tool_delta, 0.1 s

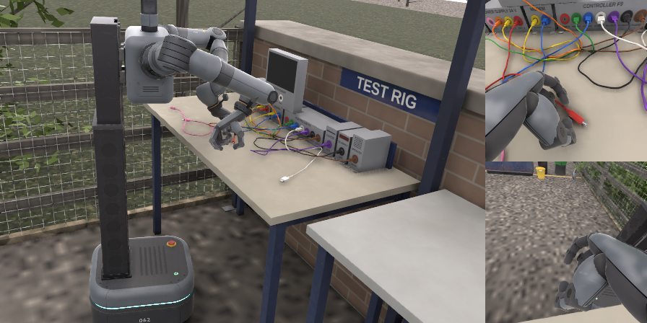R -8 577 1364, 15 88 -45, -99 15 -4, 18, tips 17 23 108, 26 71 109, 6 44 75, -13 40 67. L 2 704 1826, 25 88 -41, -55 -22 -81, 12, tips 17 -26 107, 26 -67 109, 6 -44 75, -13 -40 67. Base. Camera 1568, 3 41 91, 100 -7 0

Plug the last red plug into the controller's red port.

R500500500500500500501t500500500i500500500m500500500r500500500 L497499495500500500501t500500500i500500500m500500500r500500499 B500500500
